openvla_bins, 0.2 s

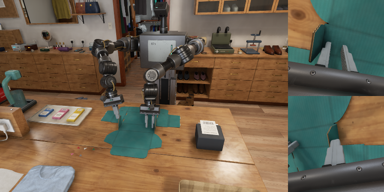R -153 119 1030, 24 96 17, -95 20 23, 0. L 33 170 1019, -2 98 21, -98 -5 17, 24. Base. Camera 638, -3 -89 -46

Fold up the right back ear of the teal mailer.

138 131 128 128 128 128 0 128 128 128 128 128 128 56 128 128 128
